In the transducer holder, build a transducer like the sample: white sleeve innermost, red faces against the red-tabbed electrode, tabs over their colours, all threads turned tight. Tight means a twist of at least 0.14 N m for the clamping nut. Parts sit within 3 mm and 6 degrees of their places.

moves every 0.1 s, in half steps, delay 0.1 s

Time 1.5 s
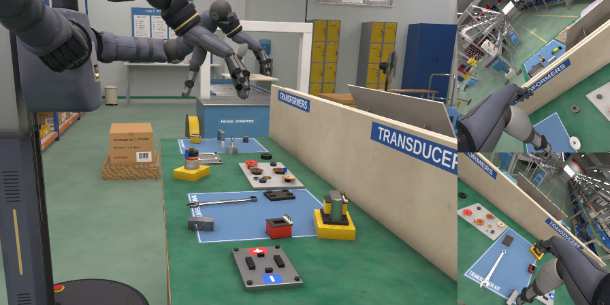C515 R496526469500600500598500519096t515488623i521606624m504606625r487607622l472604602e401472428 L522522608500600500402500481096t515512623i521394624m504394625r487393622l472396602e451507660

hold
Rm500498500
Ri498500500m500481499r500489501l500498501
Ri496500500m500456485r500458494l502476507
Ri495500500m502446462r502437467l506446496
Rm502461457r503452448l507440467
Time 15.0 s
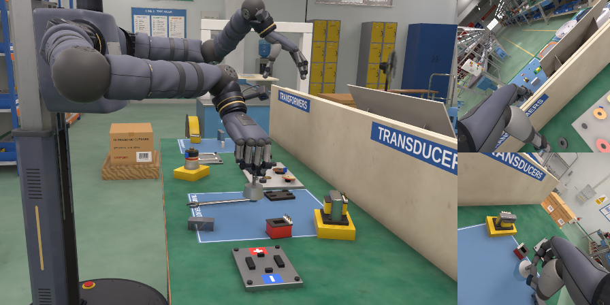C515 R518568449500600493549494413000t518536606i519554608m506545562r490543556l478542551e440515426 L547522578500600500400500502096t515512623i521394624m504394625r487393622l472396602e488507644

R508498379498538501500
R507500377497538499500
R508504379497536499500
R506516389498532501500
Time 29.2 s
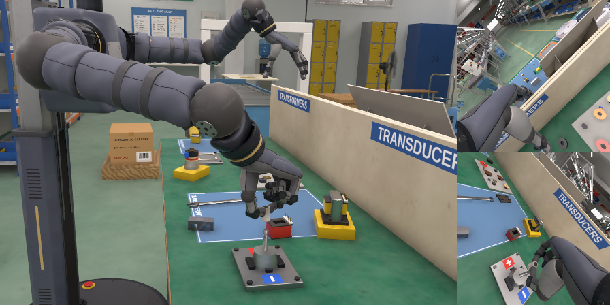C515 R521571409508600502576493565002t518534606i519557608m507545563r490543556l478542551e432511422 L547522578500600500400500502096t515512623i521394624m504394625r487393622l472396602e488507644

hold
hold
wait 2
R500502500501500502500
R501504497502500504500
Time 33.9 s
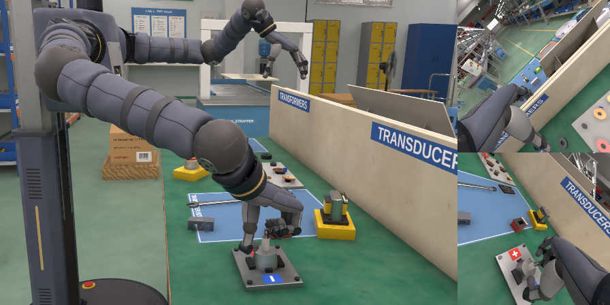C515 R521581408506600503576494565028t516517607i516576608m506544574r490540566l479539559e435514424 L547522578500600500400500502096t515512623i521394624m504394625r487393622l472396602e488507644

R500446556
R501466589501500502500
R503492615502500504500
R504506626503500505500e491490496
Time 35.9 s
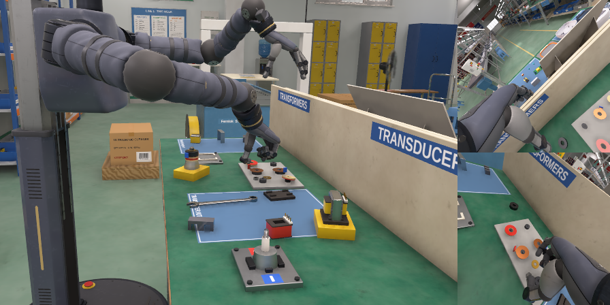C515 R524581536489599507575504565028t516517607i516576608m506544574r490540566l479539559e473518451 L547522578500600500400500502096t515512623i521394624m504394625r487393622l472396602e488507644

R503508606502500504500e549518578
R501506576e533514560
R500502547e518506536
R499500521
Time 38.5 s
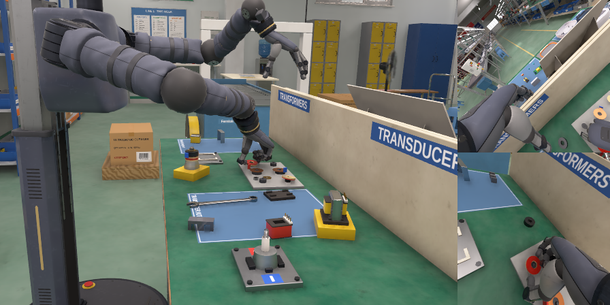C515 R522590559484598509576506565028t516517607i516576608m506544574r490540566l479539559e480525466 L547522578500600500400500502096t515512623i521394624m504394625r487393622l472396602e488507644

hold
Rt500504500i500496500
Rt501505500i501495500
Ri501495500
Ri501495500
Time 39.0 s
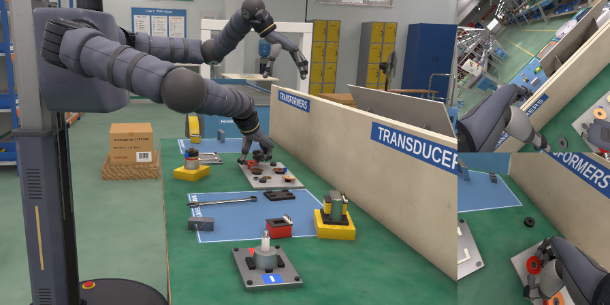C515 R522590559484598509576506565021t517522607i517572608m506544574r490540566l479539559e480525466 L547522578500600500400500502096t515512623i521394624m504394625r487393622l472396602e488507644

Rt500501500i499500500
Rt500501500
Rt500503500
Rt500504500
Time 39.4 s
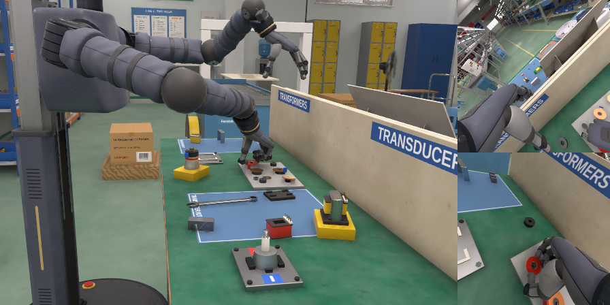C515 R522590559484598509576506565019t517524607i516573608m506544574r490540566l479539559e480525466 L547522578500600500400500502096t515512623i521394624m504394625r487393622l472396602e488507644

hold
Rt500500499i500498499
Rt500502498i501495498m500500498r500500499l500500499
Rt500505498i501492498m500500497r500500497l501500497
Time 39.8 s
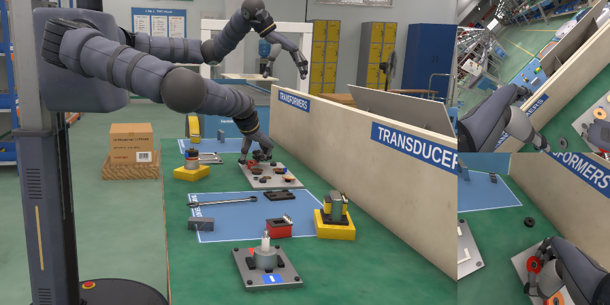C515 R522590559484598509576506565019t517524606i517572608m506544574r490540565l479539559e480525466 L547522578500600500400500502096t515512623i521394624m504394625r487393622l472396602e488507644

Ri501493498m500500497
R500492500t501507498i501493498m500500497r500500497l501501497
R499484498m500500497r500500497
R500476496m500500497l500500498
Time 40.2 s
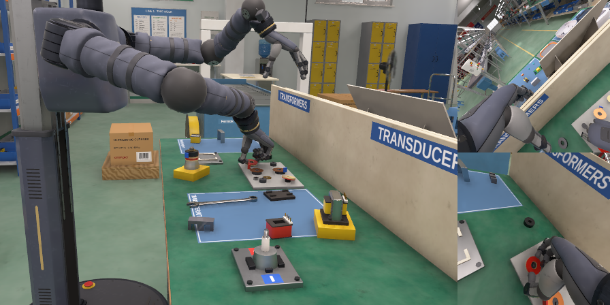C515 R522588559484598509576506565019t517524607i517572608m507544569r490540561l479540555e480524466 L547522578500600500400500502096t515512623i521394624m504394625r487393622l472396602e488507644

R500470487m500500497r500500497l500500498
R500468451499500498500
R498472413497500499500m500500497r500501497l500501498e467470431
R497478389497500499500e455468422
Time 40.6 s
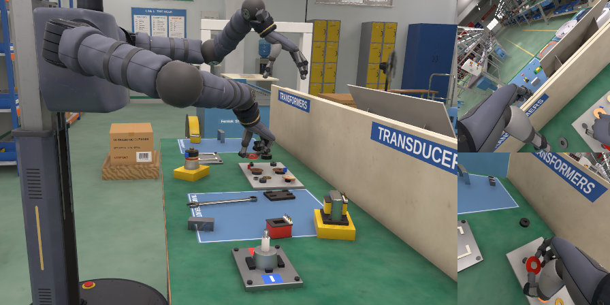C515 R522582548485598508576506565019t517524607i517571608m507544566r490540558l479540553e477520457 L547523578500600500400500502096t515512623i521394624m504394625r487393622l472396602e488507644

R497484380497500499500m500500497l500501498e442474417
R498490377497500499500m500501498r499501499e437480425
R498490377496500500500
R498490377496500500500
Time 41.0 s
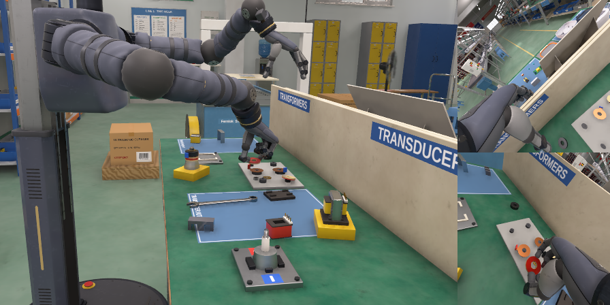C515 R522579521486599506576507564019t517524607i517571608m507545563r490542557l478541551e463515440 L547522578500600500400500502096t515512623i521394624m504394625r487393622l472396602e488507644

R498490377496500500500r500501499l500501500
R498490377496500500500
R498490377496500497500
R498492377496500497500
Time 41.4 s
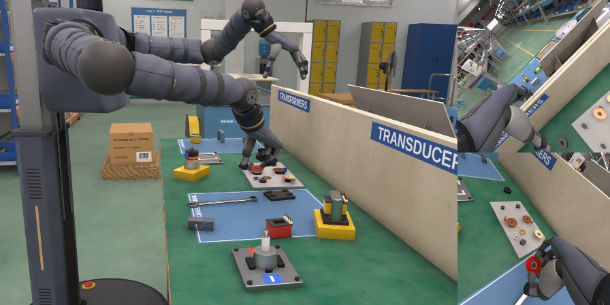C515 R521577494487599503576508564019t517524607i517571608m507545563r490542556l478542551e447512429 L547522578500600500400500502096t515512623i521394624m504394625r487393622l472396602e488507644

R498490377496500500500e445484472
R500490377496500500500e456486480
R500490377496500500500e458492483
R498490377495500498500e464494487
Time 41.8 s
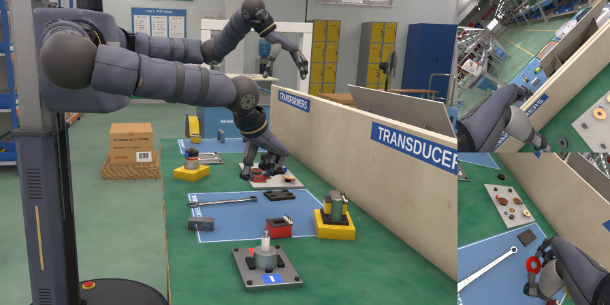C515 R521575466488599501577509564019t517524607i517571608m507545563r490542556l478542551e436510424 L547522578500600500400500502096t515512623i521394624m504394625r487393622l472396602e488507644

R498490377e472490490
R498490377496500500500
R498490377495500498500
R498492377495500498500
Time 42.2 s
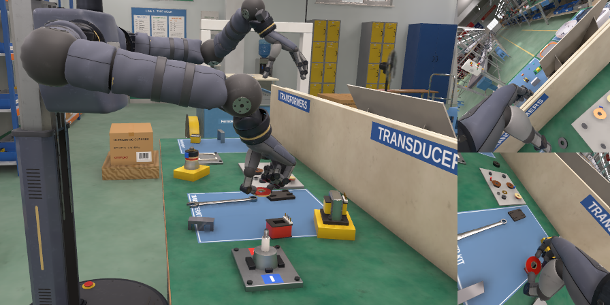C515 R521573438489599498577510563019t517524607i517571608m507545563r490542556l478542551e432509422 L547522578500600500400500502096t515512623i521394624m504394625r487393622l472396602e488507644

R498492377
R498496386496500500500
R500502399495498498500
R500508430
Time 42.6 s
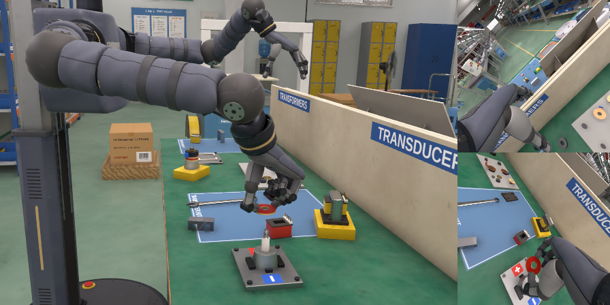C515 R520572413490599495577511563019t517524607i517571608m507545563r490542556l478542551e436510424 L547522578500600500400500502096t515512623i521394624m504394625r487393622l472396602e488507644

R500514464
R499512485
hold
hold
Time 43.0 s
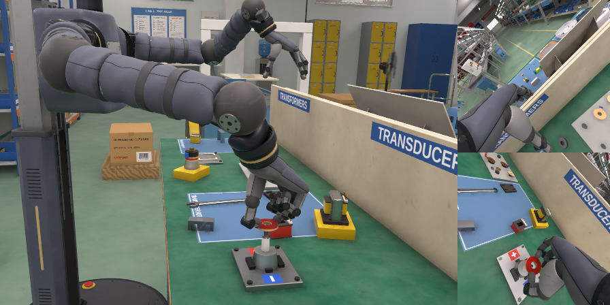C515 R520574408490599495576511563019t517524607i517571608m507545563r490542556l478542551e438511425 L547522578500600500400500502096t515512623i521394624m504394625r487393622l472396602e488507644

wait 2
R500500500498502501500
R499502498497502504500
R499506498497500504500
R500508500
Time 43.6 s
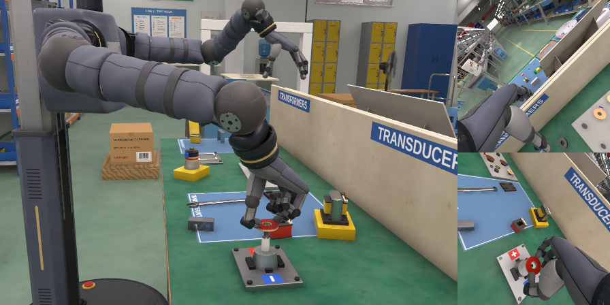C515 R520575407488599493577513563019t517524607i517571608m507545563r490542556l478542551e439511425 L547522578500600500400500502096t515512623i521394624m504394625r487393622l472396602e488507644

R498510501
R498510501
R500510500
R501510502
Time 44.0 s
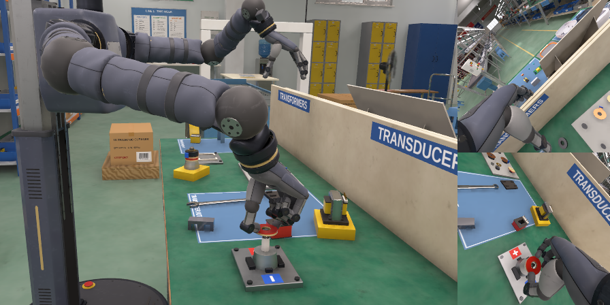C515 R520577407488599493577514563019t517524607i517571608m507545563r490542556l478542551e439512425 L547522578500600500400500502096t515512623i521394624m504394625r487393622l472396602e488507644

R501510502
R500510500
R500510500
R498510501
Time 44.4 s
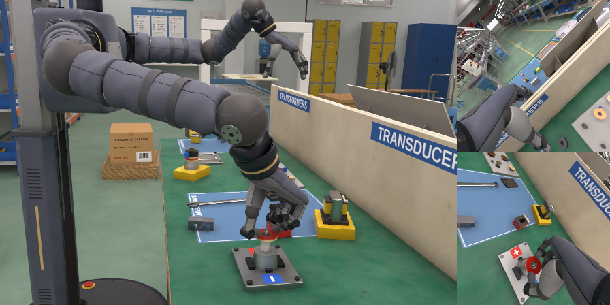C515 R520579407488599493577514563019t517524607i517571608m507545563r490542556l478542551e440513425 L547522578500600500400500502096t515512623i521394624m504394625r487393622l472396602e488507644

R498510501
R500510500
R500510500
R500508500e503496501
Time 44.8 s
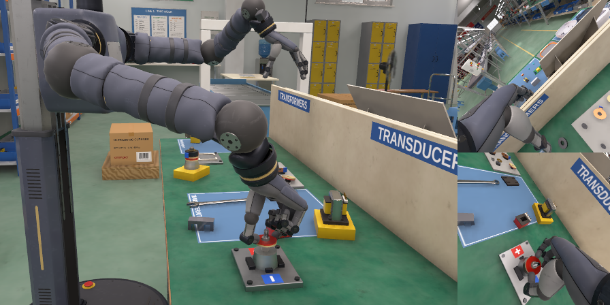C515 R520582408488599493577514563019t517524607i517571608m507545563r490542556l478542551e440514426 L547522578500600500400500502096t515512623i521394624m504394625r487393622l472396602e488507644

R500508500
R500508500
R500510500
R500510500
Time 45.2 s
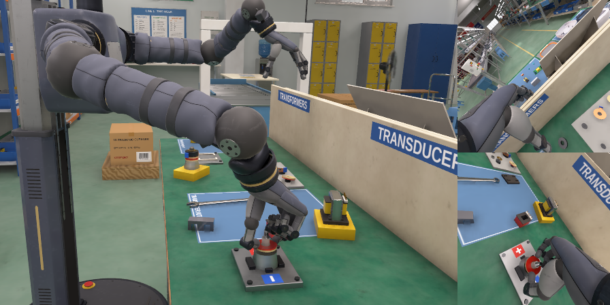C515 R520584408488599493577514563019t517524607i517571608m507545563r490542556l478542551e441514426 L547522578500600500400500502096t515512623i521394624m504394625r487393622l472396602e488507644

R498508501
R498504501
hold
hold
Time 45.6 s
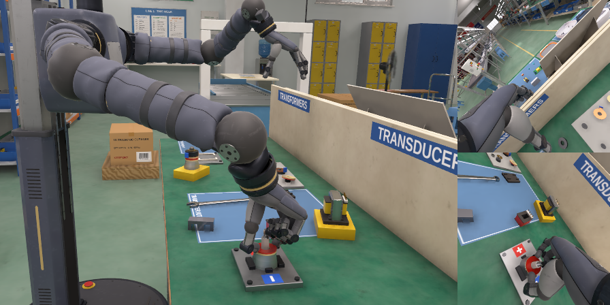C515 R520585408488599493577513563019t517524607i517571607m507545563r490542556l478542551e441514426 L547522578500600500400500502096t515512623i521394624m504394625r487393622l472396602e488507644

Rt500504499i501496499
Rt500501500i500499500
R500502500t500498500i500502500
Rt500497500i500503500
Rt499495501i499504500
